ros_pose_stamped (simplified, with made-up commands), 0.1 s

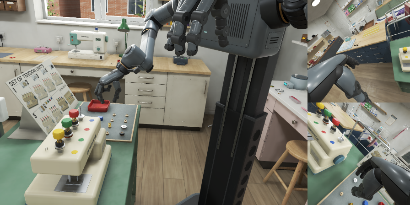R 413 -324 195, 4 -1 -100, 93 -37 4, 34, tips 16 21 123, 26 72 125, 6 72 124, -13 40 66. L 548 258 541, 0 0 -100, -100 0 0, 96, tips 17 13 122, 29 -106 123, 6 -107 125, -18 -107 121. Camera 858 515 597, -59 -70 -40, -78 62 6
right_pose: {position: {x: 0.4127, y: -0.3240, z: 0.1947}, orientation: {x: 0.828, y: 0.560, z: 0.013, w: 0.014}}
right_gripper: {position: 0.0344}
right_thumb: {thumb_x: 0.0165, thumb_y: 0.0212, thumb_z: 0.1231}
right_index: {index_x: 0.0258, index_y: 0.0718, index_z: 0.1248}
right_middle: {middle_x: 0.0056, middle_y: 0.0723, middle_z: 0.1242}
right_ring: {ring_x: -0.0131, ring_y: 0.0399, ring_z: 0.0662}
left_pose: {position: {x: 0.5482, y: 0.2581, z: 0.5412}, orientation: {x: 0.707, y: -0.707, z: 0.000, w: 0.000}}
left_gripper: {position: 0.0960}
left_thumb: {thumb_x: 0.0169, thumb_y: 0.0126, thumb_z: 0.1220}
left_index: {index_x: 0.0291, index_y: -0.1060, index_z: 0.1235}
left_middle: {middle_x: 0.0056, middle_y: -0.1069, middle_z: 0.1246}
left_ring: {ring_x: -0.0180, ring_y: -0.1070, ring_z: 0.1210}

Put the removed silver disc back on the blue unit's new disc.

right_pose: {position: {x: 0.3731, y: -0.3334, z: 0.1598}, orientation: {x: 0.829, y: 0.559, z: 0.012, w: 0.014}}
right_gripper: {position: 0.0347}
right_thumb: {thumb_x: 0.0164, thumb_y: 0.0212, thumb_z: 0.1231}
right_index: {index_x: 0.0259, index_y: 0.0721, index_z: 0.1241}
right_middle: {middle_x: 0.0056, middle_y: 0.0723, middle_z: 0.1243}
right_ring: {ring_x: -0.0133, ring_y: 0.0406, ring_z: 0.0656}
left_pose: {position: {x: 0.5485, y: 0.2581, z: 0.5413}, orientation: {x: 0.707, y: -0.708, z: 0.000, w: 0.000}}
